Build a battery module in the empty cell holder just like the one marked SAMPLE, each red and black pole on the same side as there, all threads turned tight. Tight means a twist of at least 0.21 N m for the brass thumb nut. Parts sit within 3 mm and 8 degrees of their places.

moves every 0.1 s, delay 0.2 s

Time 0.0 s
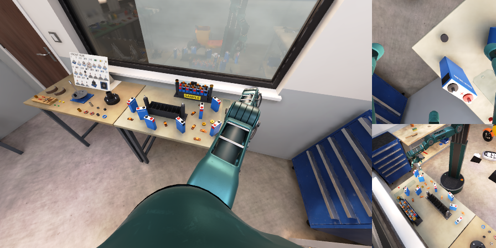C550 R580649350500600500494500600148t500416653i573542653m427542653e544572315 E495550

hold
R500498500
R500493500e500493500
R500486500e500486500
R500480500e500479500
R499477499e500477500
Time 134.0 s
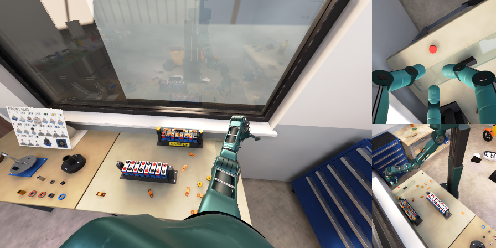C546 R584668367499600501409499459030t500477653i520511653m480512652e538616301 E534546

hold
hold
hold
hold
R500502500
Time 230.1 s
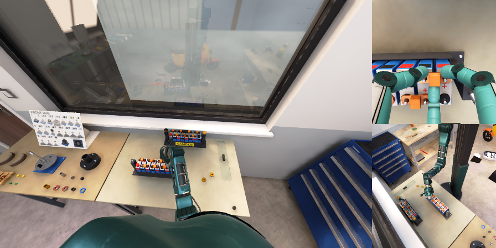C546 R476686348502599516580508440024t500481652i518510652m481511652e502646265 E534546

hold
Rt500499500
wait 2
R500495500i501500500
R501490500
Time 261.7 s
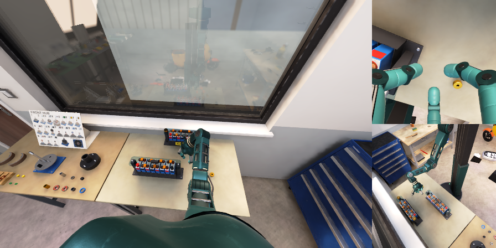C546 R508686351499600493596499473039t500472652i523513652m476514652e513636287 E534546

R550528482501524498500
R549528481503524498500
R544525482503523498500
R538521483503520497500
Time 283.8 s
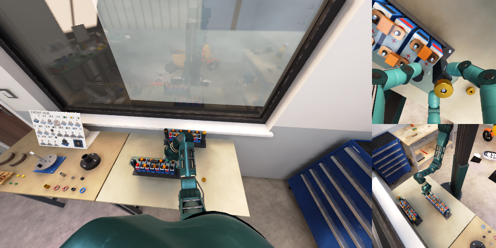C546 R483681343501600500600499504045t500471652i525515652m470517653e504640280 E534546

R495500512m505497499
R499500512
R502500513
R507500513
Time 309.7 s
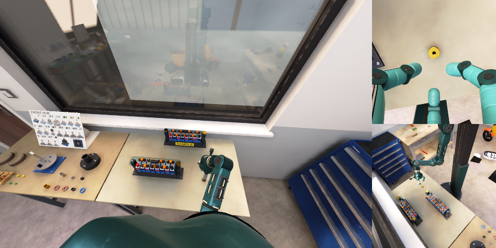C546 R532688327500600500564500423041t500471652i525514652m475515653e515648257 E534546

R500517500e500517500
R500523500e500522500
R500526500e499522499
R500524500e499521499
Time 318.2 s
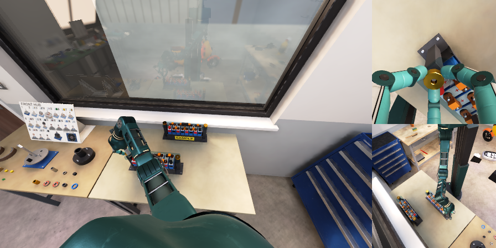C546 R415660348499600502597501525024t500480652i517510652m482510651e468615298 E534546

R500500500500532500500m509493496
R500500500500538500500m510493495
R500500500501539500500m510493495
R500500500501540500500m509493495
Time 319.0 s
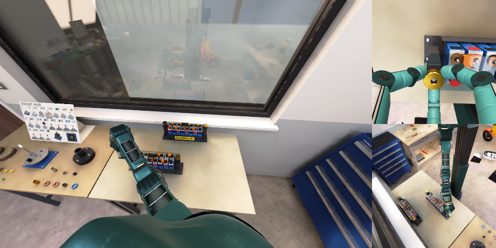C546 R415660349500600503581501442024t500480652i517510652m482510652e468624288 E534546

Rt500498500i501501500m499501500
Rt500497500i502501500m498501500
Rt500494500i505503500m495503500
Rt500494500i506503500m495503500
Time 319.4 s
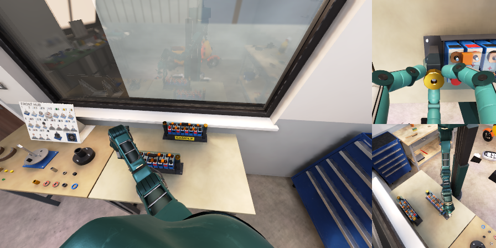C546 R415660348500600502579501439028t500478652i519511652m480512652e468624288 E534546

Ri505503500
Rt500497500
R500500500500497500500
R500500500499484500500
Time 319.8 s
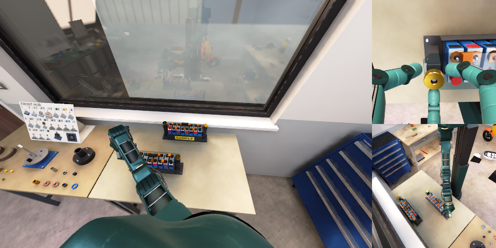C546 R415660348500600503579501439040t500472652i524514652m475514652e468624288 E534546

R500501499497471500500
R500501500498465500500
R501500500499467500500
R500499500500479501500
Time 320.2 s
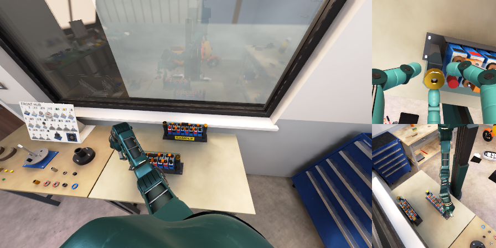C546 R415661348501600500594500465042t500470652i525515652m475515652e468623290 E534546

hold
hold
hold
R498500506
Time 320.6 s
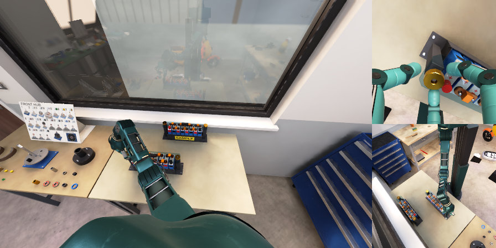C546 R415660348500600500600500490042t500470652i525515652m475515652e469620294 E534546

R495501511499500499500
R492501507
R490500502
R489499501
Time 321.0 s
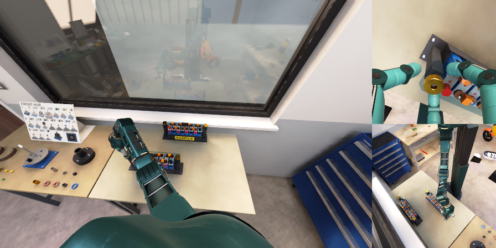C546 R414661351501600499600499490044t500470652i525515652m472516653e468617296 E534546

R489500503
R490500506m506497499
R491500509
R494500511m507496498
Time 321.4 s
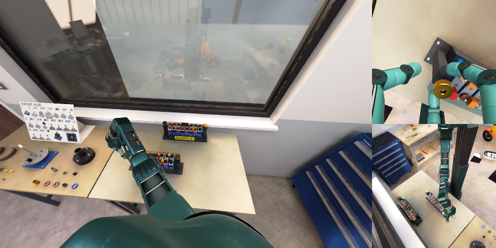C546 R409661352501600499600499490045t500470652i525515652m470517653e465613297 E534546

R497500512m508495498
R501499513m508495498
R505499513m508496498
R510500513
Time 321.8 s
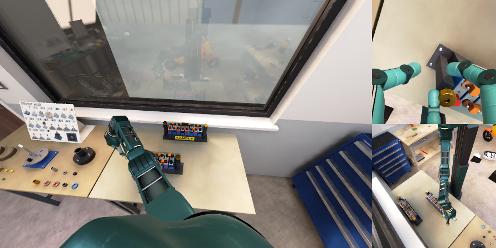C546 R407661355501600499599499490043t500470652i525515652m473515653e463607300 E534546

R513501512501500500500
R515502507m499501500
R515503502m496502502
R514503498m494504502
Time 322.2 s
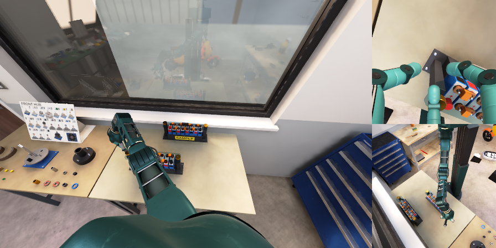C546 R409660360500600500599500489036t500470652i525515652m482510650e464603303 E534546

R512503495m492505503
R510503492m490506503
R508503489m489506504
R506503487m488507504
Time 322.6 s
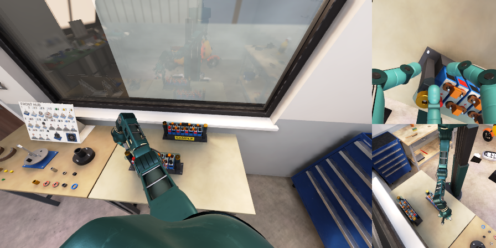C546 R414660359500600500599500490036t500470652i525515652m482510650e467608302 E534546

R502502485m488507504
R498501486m490506502
R494500488
R492501490m497502500
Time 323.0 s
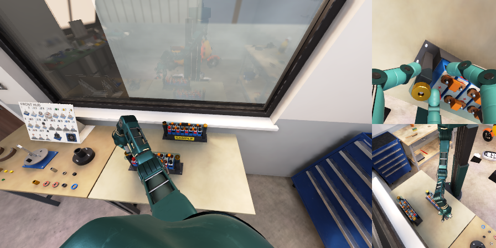C546 R416660355500600500599500490044t500470652i525515652m472516653e468614298 E534546

R493501493m503498499
R492500495m506496498
R491500497
R490499500m506497499
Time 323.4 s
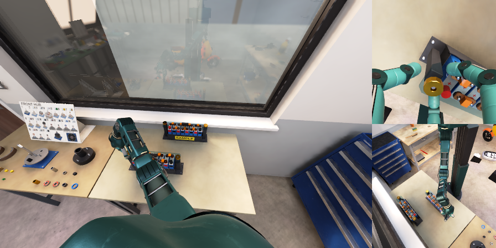C546 R414661351501600500599499490047t500470652i525515652m469518654e468616296 E534546

R490499503m505497499
R491500506m506497499
R492500509
R495501510m507496498
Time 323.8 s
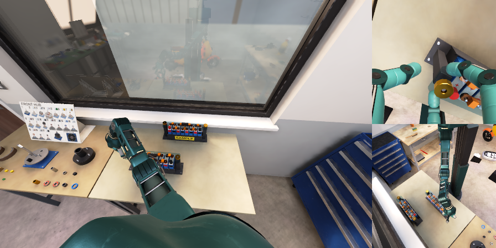C546 R409661352501600500599499490045t500470652i525515652m471517653e465613297 E534546

R498500512
R502499513m506496498
R506500513m505497499
R509500512
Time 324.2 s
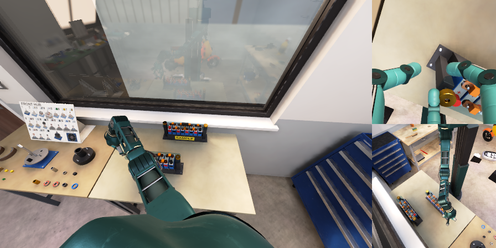C546 R407661355500600499599499490042t500470652i525515652m474515652e463607300 E534546

R513501511
R515502507m498501501
R516503503m496503501
R514503499m493504502
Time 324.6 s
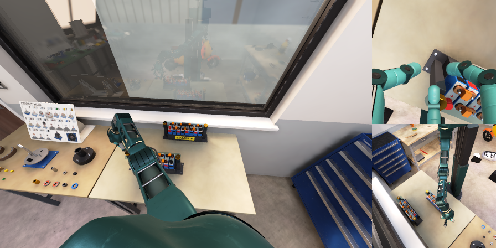C546 R409660360500600500599500489037t500470652i525515652m482511650e464603303 E534546

R512503495m492505503
R510503491m491505503
R509503489m489506503
R506503487m488507503
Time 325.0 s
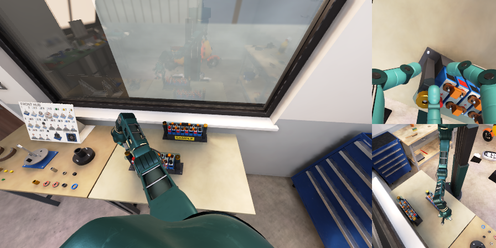C546 R414660359500600500599500489037t500470652i525515652m481511650e467608302 E534546

R502502485m488507503
R498501486m490506503
R495501488
R493501490m497502501
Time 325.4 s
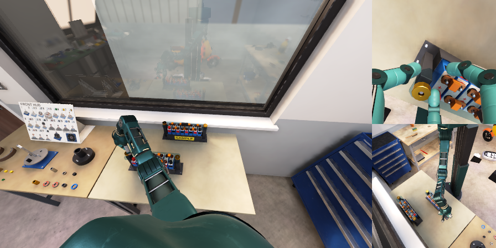C546 R416660355500600500599500490043t500470652i525515652m473515652e468614298 E534546

R492501492m502499499
R491500495m506497498
R491500497m506496498
R491499500m506497499
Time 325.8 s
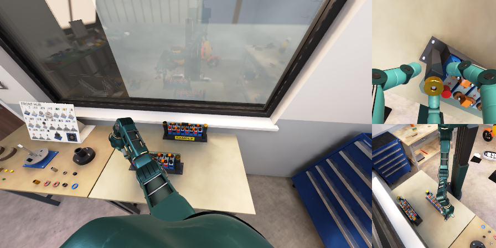C546 R413661351501600500599499490047t500470652i525515652m468518654e468616296 E534546

R491500503m505497499
R491500506m505497499
R492500508m506496498
R494500511m507496498
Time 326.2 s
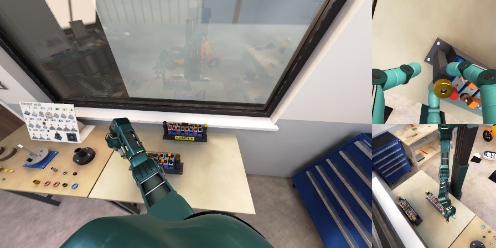C546 R409661352501600500599499490045t500470652i525515652m471517653e465613297 E534546

R497500512m508495498
R501499513
R505500513m506496498
R509500513
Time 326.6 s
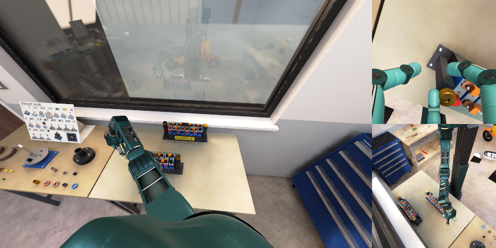C546 R407661355501600499599499490042t500470652i525515652m474515652e463607300 E534546

R513501510
R515502506m499501501
R515502503m496502502
R514502499m494503503
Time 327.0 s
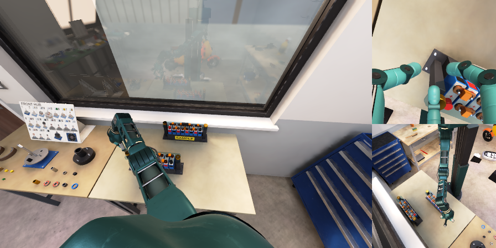C546 R409660360500600500599500489037t500470652i525515652m481511650e464603303 E534546

R512502495m492504503
R510503492m491505503
R508502489m490506503
R505502487m489506503
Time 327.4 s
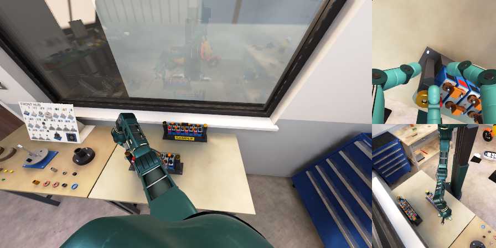C546 R414660359500600500599500490037t500470652i525515652m481511651e467608302 E534546

R502502486m489506503
R498502486m491505502
R494501487m493504501
R492501489m496502501
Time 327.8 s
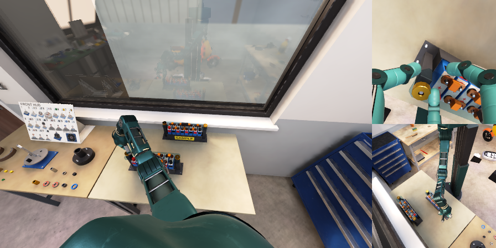C546 R416660355500600500599500490043t500470652i525515652m473516653e468614299 E534546

R493501491m500500501
R499500490m504498499
R504500488m506497498
R504500492
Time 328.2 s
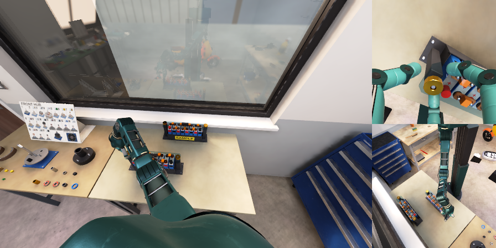C546 R414661351500600500599500490047t500470652i525515652m468518654e468616296 E534546

Rm503498499
hold
hold
R498501506
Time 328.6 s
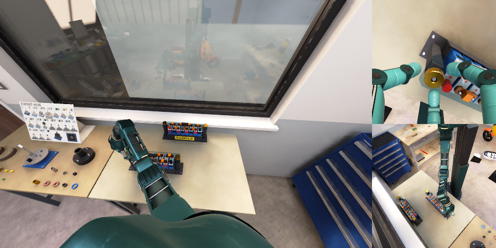C546 R415660348500600500599500490043t500470652i525515652m473515652e468619294 E534546

R495501510
R493500507
R491499502500500501500
R489499501m504498499
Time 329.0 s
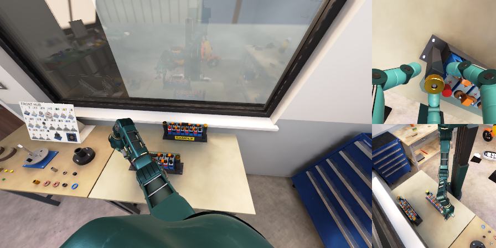C546 R414661350501600500599499490043t500470652i525515652m473515652e468617296 E534546

R488500502m505497499
R489500505m506496499
R491500509
R494500511m506496498
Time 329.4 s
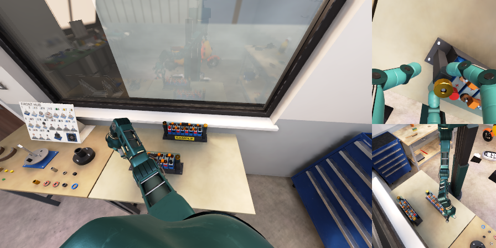C546 R409661351500600499599500490045t500470652i525515652m471517653e465614297 E534546

R497499512
R501499513m506497498
R504500513
R508500513
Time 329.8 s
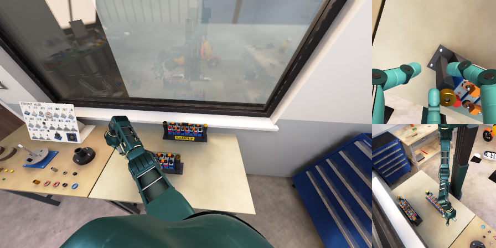C546 R406661356500600499599500490042t500470652i525515652m475515652e463607300 E534546

R512501511m501500500
R515502507m499501501
R516502502m497502501
R515502498m495503502
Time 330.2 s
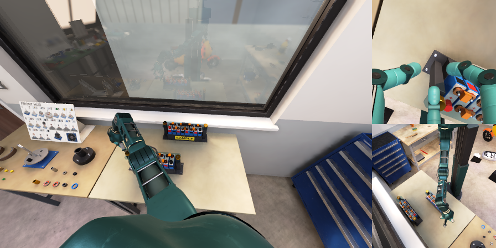C546 R409660360500600500599500489038t500470652i525515652m480512651e464602303 E534546

R513502494m494504502
R510501491m493504502
R508502489m492505502
R505502487m491505503
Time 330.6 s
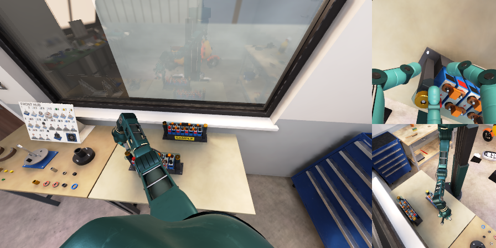C546 R415660359499600500599501490038t500470652i525515652m480512651e467608302 E534546

R502501485m491505503
R498501486m493504502
R494500488
R492500490
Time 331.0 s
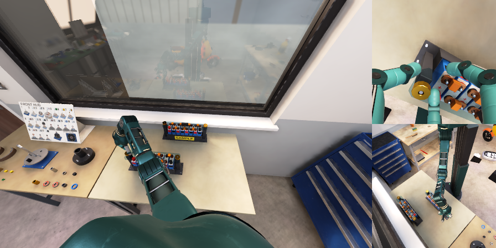C546 R417661355500600500599500490043t500470652i525515652m473516653e469614298 E534546

R491500493m501500500
R491500495m504498499
R491500498m505497498
R490500500m506497498
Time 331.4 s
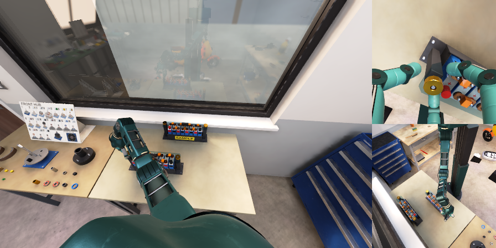C546 R414661351500600500599500490046t500470652i525515652m469518654e468616296 E534546

R490500502m506497498
R491500505
R491499509m507496498
R494500511
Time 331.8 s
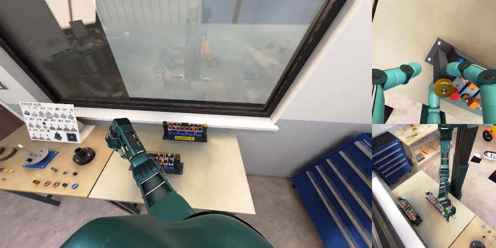C546 R409661351500600499599500490045t500470652i525515652m471517653e465614297 E534546

R497500512
R501500513m504498499
R505500513
R509501512m501499500
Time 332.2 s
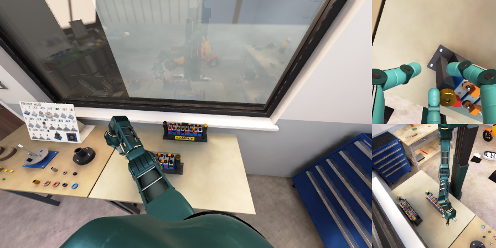C546 R407661355500600499599500490042t500470652i525515652m475514652e463607300 E534546

R512501511m499500501
R514502507
R515502502m496502502
R515502498m495503502
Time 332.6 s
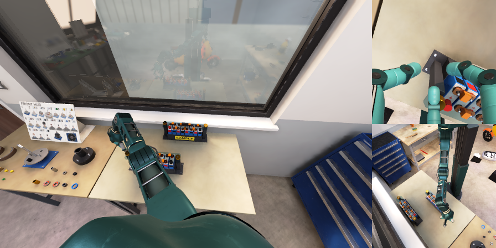C546 R409660360500600500599500489038t500470652i525515652m480512651e464602303 E534546

R513502494m494504502
R510502491m493504502
R508502488m492504502
R505502486m491505502
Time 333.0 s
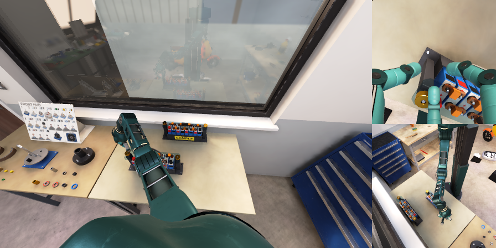C546 R415660360499600500599501490039t500470652i525515652m479512651e467608302 E534546

R502501485m491505502
R498501486m493504502
R494500488
R492500490
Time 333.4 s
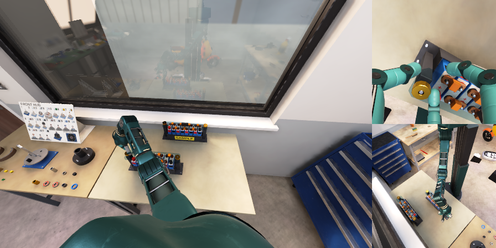C546 R417661355500600500599500490043t500470652i525515652m474515653e469614298 E534546

R491500493m501499500
R491500495m504498499
R491500497m505497498
R490500500m506497498
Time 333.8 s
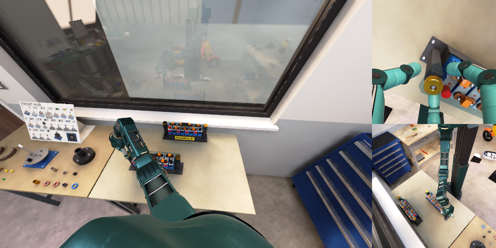C546 R414661352500600500599500490046t500470652i525515652m469518654e468616296 E534546

R490500502m505497498
R491500505m506497498
R491500509
R494500511m506497498
